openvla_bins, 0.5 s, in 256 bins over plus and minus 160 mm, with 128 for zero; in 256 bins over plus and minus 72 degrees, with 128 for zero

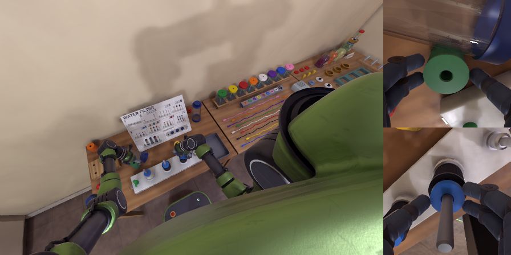R -55 174 905, -3 50 86, 99 13 -4, 36, tips 0 -28 145, 12 25 147, -12 24 147. L -381 234 964, 0 50 87, 99 11 -6, 50, tips 0 34 145, 12 -33 147, -12 -33 147. Base. Camera 1010, 0 -50 -87

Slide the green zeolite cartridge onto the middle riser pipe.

124 100 90 108 145 135 121 128 120 128 128 137 128 128 138 128 128 125 120 127 128 127 59 128 123 127 128 132 127 128 132 127 128 128 128
